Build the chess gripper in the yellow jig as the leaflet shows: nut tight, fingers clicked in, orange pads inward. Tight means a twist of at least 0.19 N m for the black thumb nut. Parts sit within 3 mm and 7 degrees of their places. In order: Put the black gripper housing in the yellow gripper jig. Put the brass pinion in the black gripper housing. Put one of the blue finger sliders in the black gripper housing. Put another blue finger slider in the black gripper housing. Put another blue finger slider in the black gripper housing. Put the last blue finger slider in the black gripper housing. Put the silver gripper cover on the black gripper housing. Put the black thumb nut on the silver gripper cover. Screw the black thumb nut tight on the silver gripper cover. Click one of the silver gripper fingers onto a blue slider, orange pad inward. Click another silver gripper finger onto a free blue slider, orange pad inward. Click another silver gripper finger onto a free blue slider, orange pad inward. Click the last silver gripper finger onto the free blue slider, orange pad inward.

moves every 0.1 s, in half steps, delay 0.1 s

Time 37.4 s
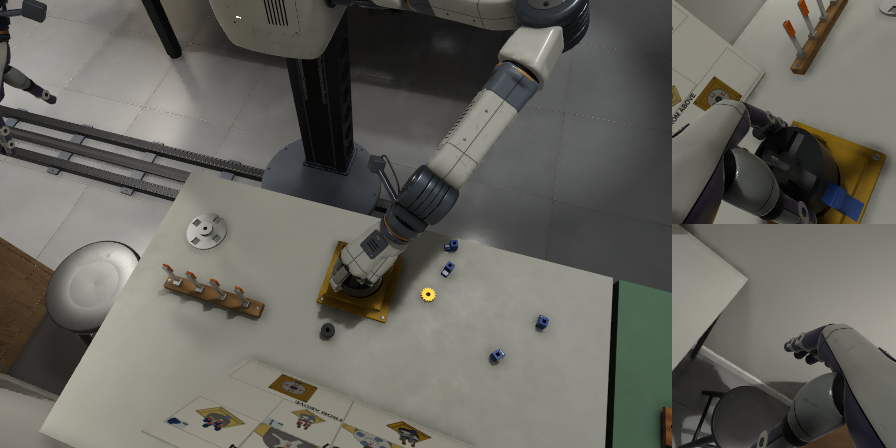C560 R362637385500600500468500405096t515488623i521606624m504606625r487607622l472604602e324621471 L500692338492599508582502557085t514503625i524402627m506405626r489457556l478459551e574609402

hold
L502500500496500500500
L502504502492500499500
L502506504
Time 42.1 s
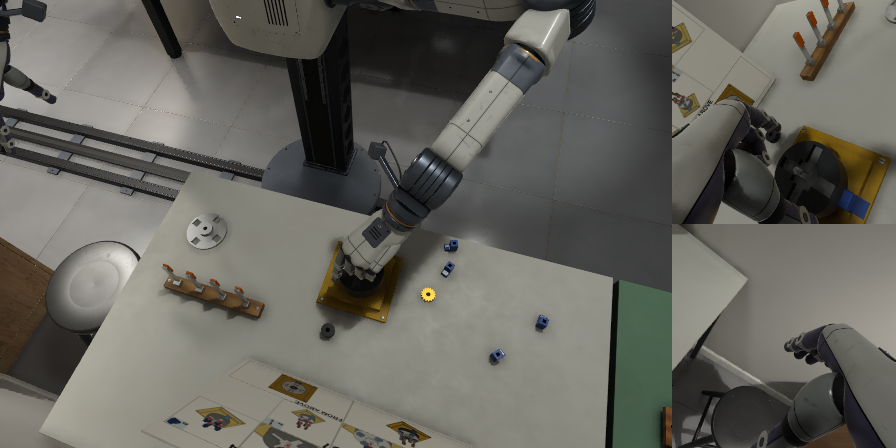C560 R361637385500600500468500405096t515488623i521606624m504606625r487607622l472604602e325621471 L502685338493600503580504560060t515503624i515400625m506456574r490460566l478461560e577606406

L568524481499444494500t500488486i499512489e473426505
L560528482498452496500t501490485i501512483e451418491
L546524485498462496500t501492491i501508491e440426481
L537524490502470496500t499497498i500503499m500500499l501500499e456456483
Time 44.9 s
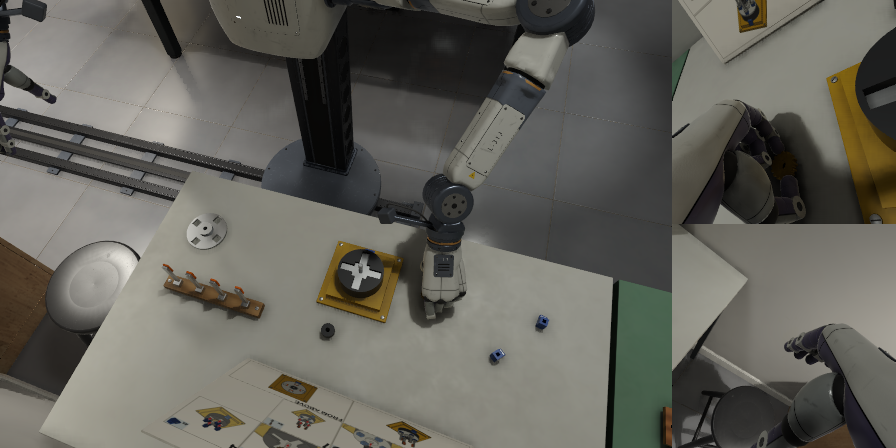C560 R361637385500600500468500405096t515488623i521606624m504606625r487607622l472604602e324621471 L534710329500600500504500600014t517475606i518436607m506457574r490460566l478461560e577611404

L500486500m500500497r500500497l501499497
L500482500m500500497r500500497l501500498
L500480500m500500497l500500498
Lm500500497r500500497l500500498
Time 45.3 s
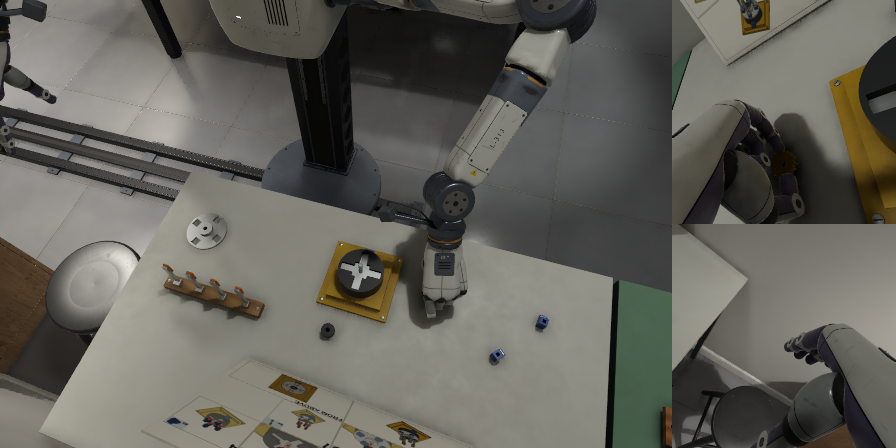C560 R361637385500600500468500405096t515488623i521606624m504606625r487607622l472604602e324621471 L534708329500600500504500600012t517473607i518435608m506457570r490460562l479460556e577610405

L500496500
L500500500m500500497r500499498l500499498
hold
L498496502
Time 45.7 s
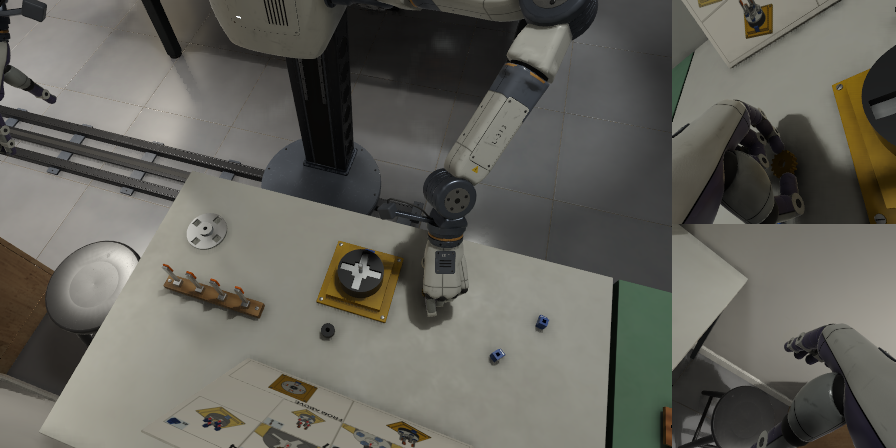C560 R361637385500600500468500405096t515488623i521606624m504606625r487607622l472604602e324621471 L534706329500600500504500600012t517473607i518435608m506457567r490460559l479460554e577609406

L490482503500502500500m500499499r500499499l500499499
L477468506500506500500
L459454510498510500500
L442448516498514500500
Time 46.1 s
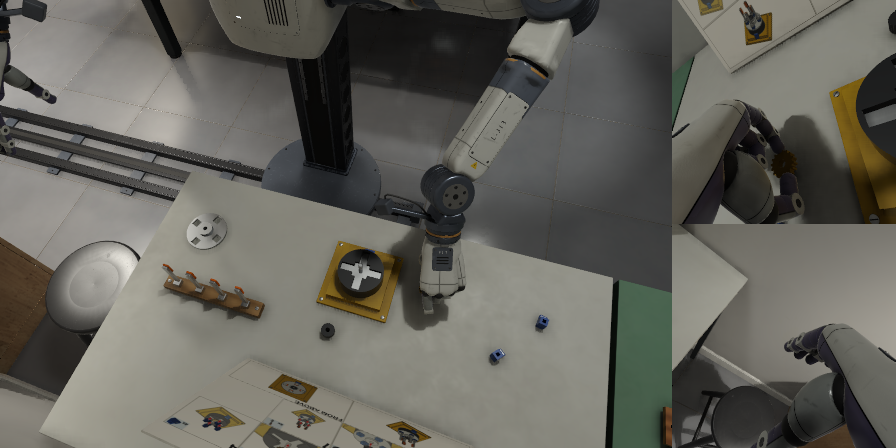C560 R362637385500600500468500405096t515488623i521606624m504606625r487607622l472604602e325621471 L532704330500600500505500600012t517473607i518435608m506456564r490459558l478459552e577607407

L429448520498518500500
L423450522498520500500
L421458522498520502500
L423466520498518502500e468466482
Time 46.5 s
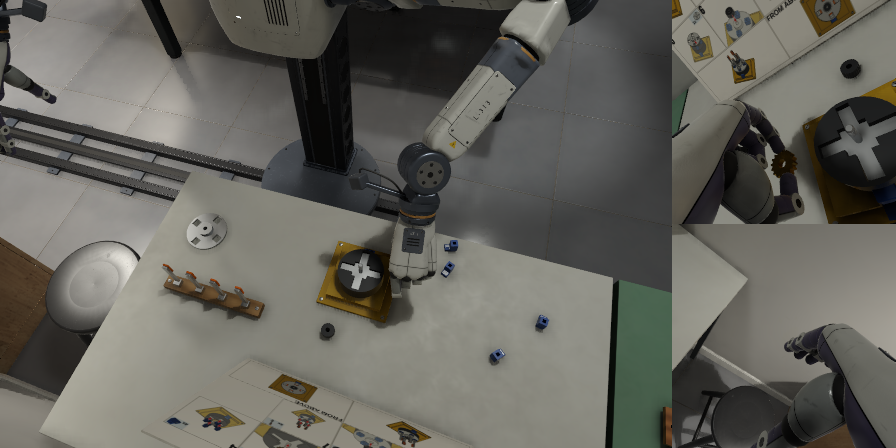C560 R361637385500600500468500405096t515488623i521606624m504606625r487607622l472604602e325621471 L517692334500600498518502598012t517473607i518435608m506456564r490458558l478459552e575601406

L434480517500516500500e468472480
L448492514500514500500e476486483
L471510509
L490518503500502502500
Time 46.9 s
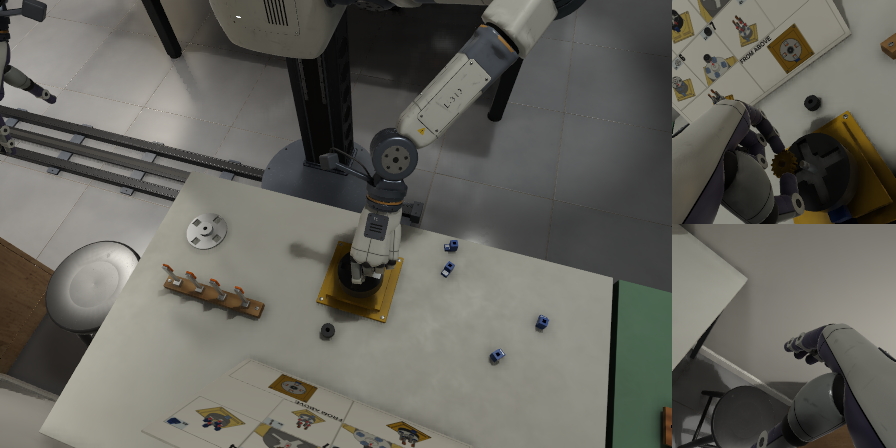C560 R361637385500600500468500405096t515488623i521606624m504606625r487607622l472604602e325621471 L504687337500600497529503596012t517473607i518435608m506456564r490458558l478459552e569595403

L498514500
R500500500
hold
hold
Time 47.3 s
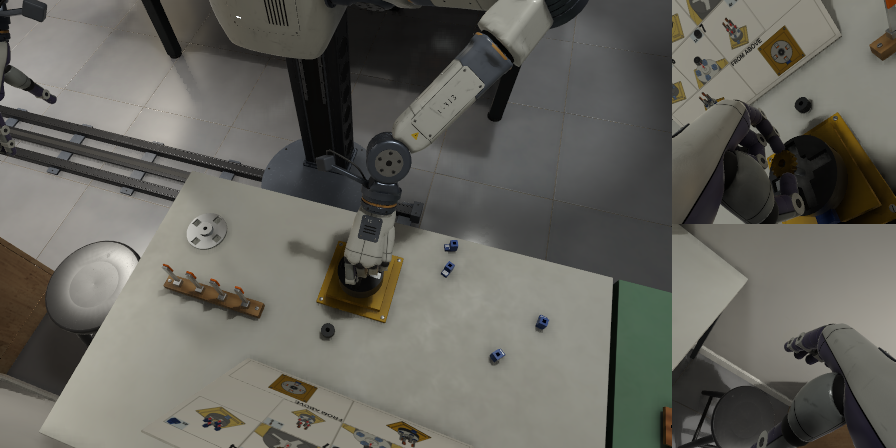C560 R362637385500600500468500405096t515488623i521606624m504606625r487607622l472604602e325621471 L501690338499600497531503595012t517473607i518435608m506456564r490458558l478459552e568597401

L500502500
L502506498
L502506498500500498500
L500504500
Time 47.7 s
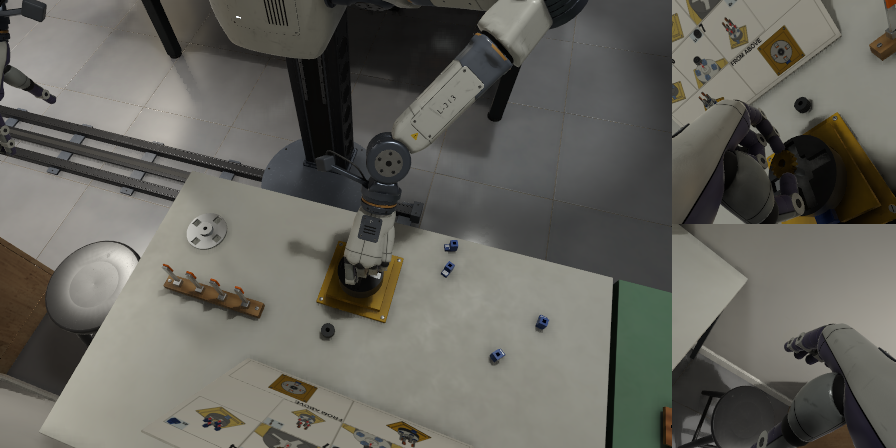C560 R361637385500600500468500405096t515488623i521606624m504606625r487607622l472604602e324621471 L501690338499600497531503595012t517473607i518435608m506456564r490458558l478459552e568597401

L500504502
L500504502
L500506500
hold
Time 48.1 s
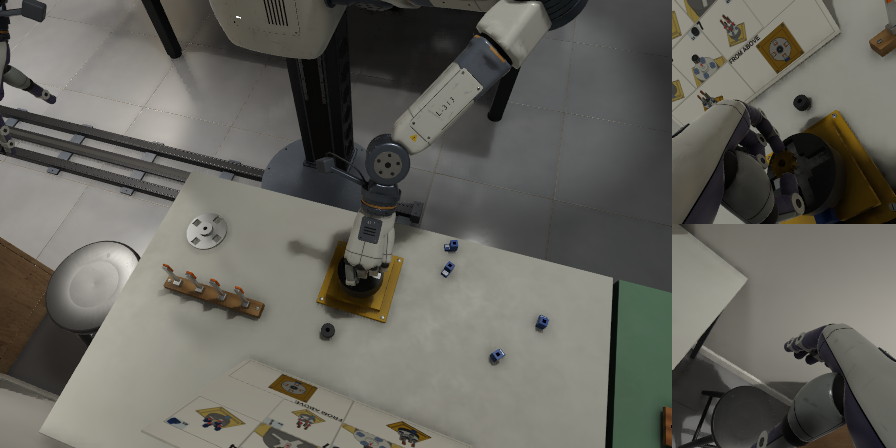C560 R361637385500600500468500405096t515488623i521606624m504606625r487607622l472604602e324621471 L501691338500600497531503595012t517473607i518435608m506456564r490458558l478459552e568598400

L500502500
L500500500
hold
hold
L500512500
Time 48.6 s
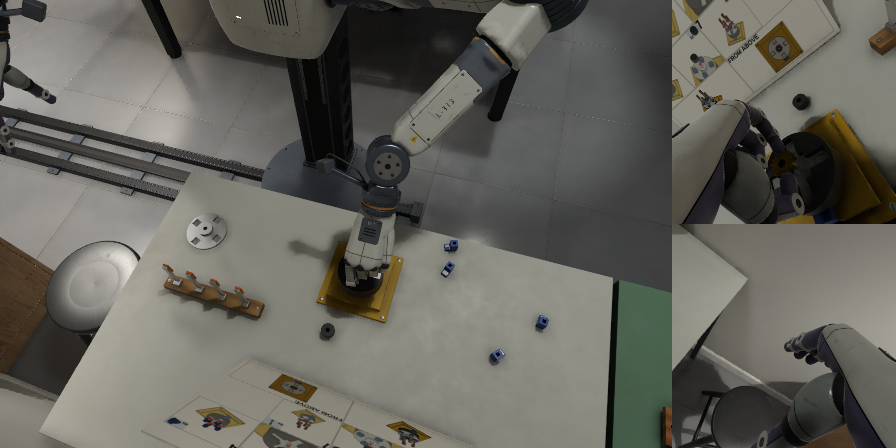C560 R361637385500600500468500405096t515488623i521606624m504606625r487607622l472604602e324621471 L502692338500600497531503595012t517473607i518435608m506456564r490458558l478459552e568598400

L500522500
L500524500
L500518500
L500514500
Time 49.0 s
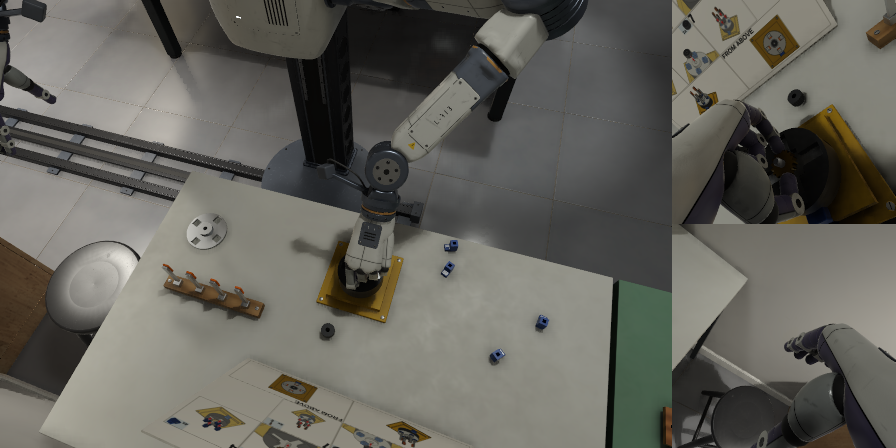C560 R361637385500600500468500405096t515488623i521606624m504606625r487607622l472604602e325621471 L501696338500600497531503595012t517473607i518435608m506456564r490458558l478459552e568600399

L500508500
hold
Lt500499499i501506497r500499499
hold
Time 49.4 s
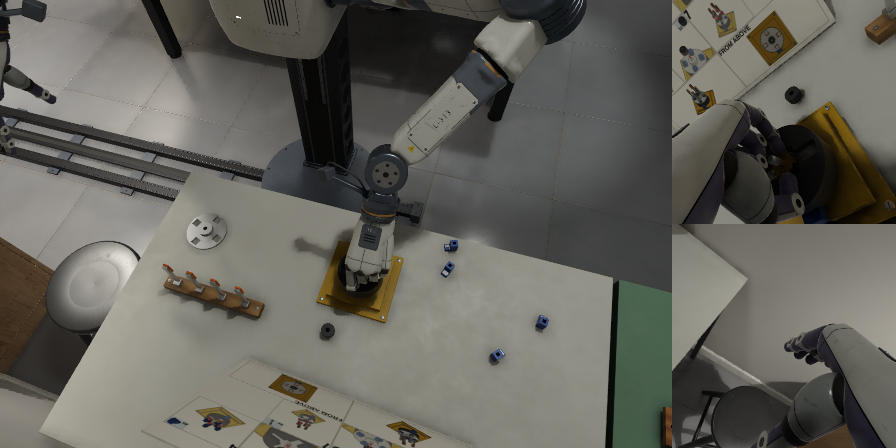C560 R361637385500600500468500405096t515488623i521606624m504606625r487607622l472604602e325621471 L502697338500600497531503595012t517473607i518435608m506456564r490458558l478459552e567602398

hold
L500500500t500499500i500503499
L500502500t500499500i500500501r500501500
L500500500t500502500i500498500
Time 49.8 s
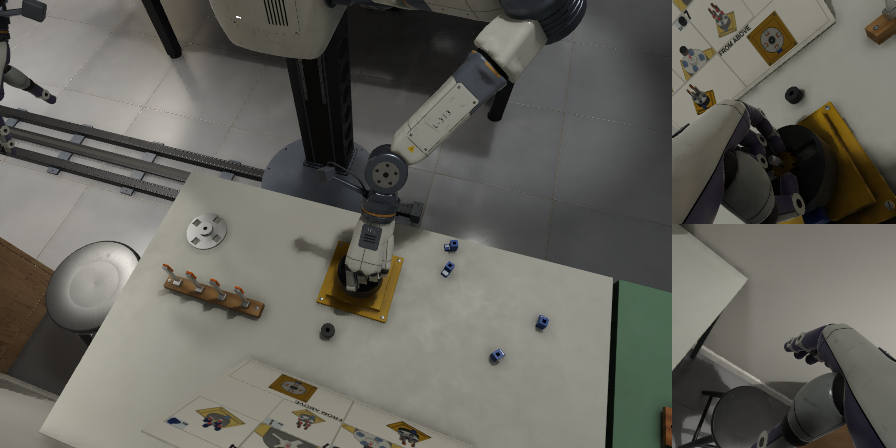C560 R361637385500600500468500405096t515488623i521606624m504606625r487607622l472604602e325621471 L502697338500600497531503595013t518473607i518435608m506456564r490458557l478459552e567602398

L500496500t500505500i500496500
L500486500t499506501i499495499
L504474500500498500500t499503500m500500502r500500502l500500501
L524472503500484500500t499500499m500501505r500501504l500500503
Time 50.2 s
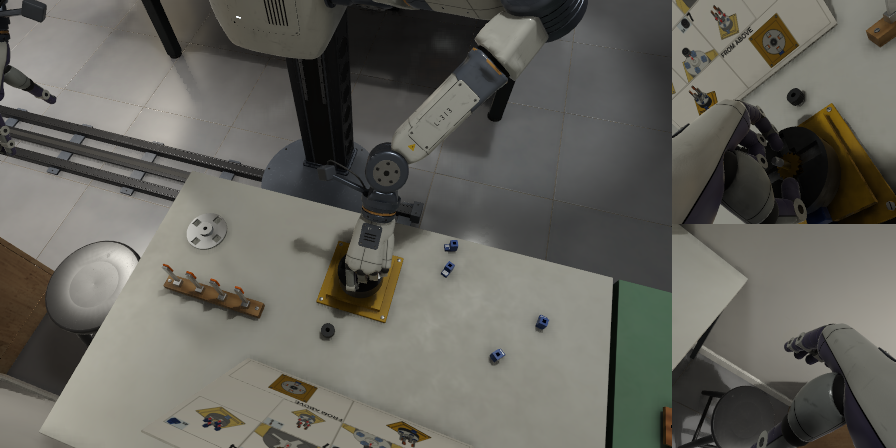C560 R361637385500600500468500405096t515488623i521606624m504606625r487607622l472604602e324621471 L502695338500600497531503595020t517478608i517430608m506456564r490458557l478459552e568601399

L546476505502466500500t500499499m500501507l501502505
L566486507502450500500m500500506l500501503
L580494509502440500500m500500505r500500502
L585504509502436500500r500500502l500500502
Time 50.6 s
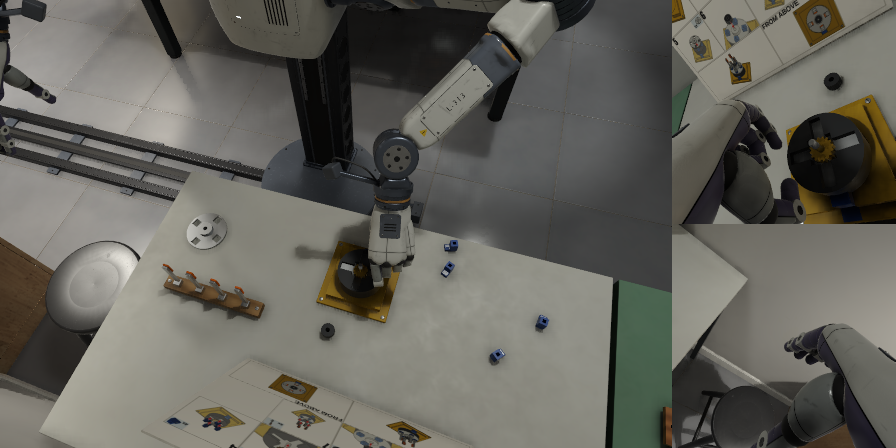C560 R361637385500600500468500405096t515488623i521606624m504606625r487607622l472604602e324621471 L513691339500600498503502600020t517478607i517429608m506456572r490459561l478460556e573601404

L585510509502434498500
L587518510502434498500r500500502
L586524507502436500500r500500502l501500501
L584530507502438500500r500500502
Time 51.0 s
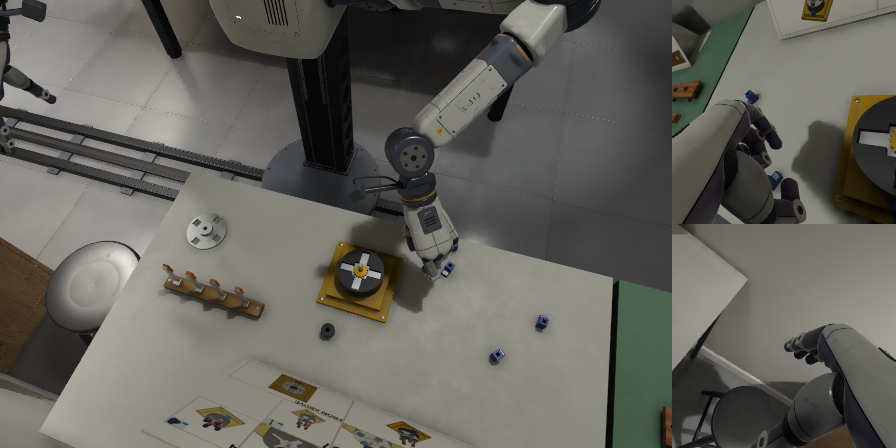C560 R361637385500600500468500405096t515488623i521606624m504606625r487607622l472604602e324621471 L531694341500600499456501590020t517478607i517429608m506457574r490460564l478460558e578605409

L576536508502444500500r500500502
L552538506500460498500l500501501
L528536503500478498500
L512520501
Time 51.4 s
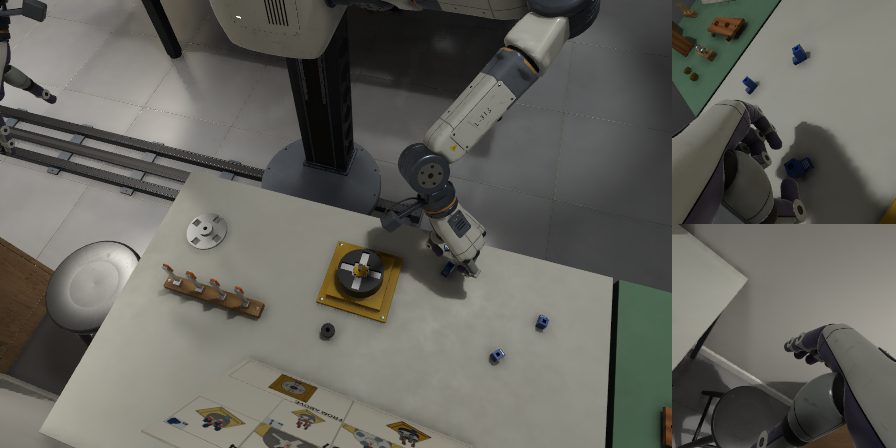C560 R362637385500600500468500405096t515488623i521606624m504606625r487607622l472604602e324621471 L545701343500600500428500569020t517477607i517429608m506457574r490460566l479461559e580609409

L504506500500498500500
hold
hold
L498506500t501495500i501505500
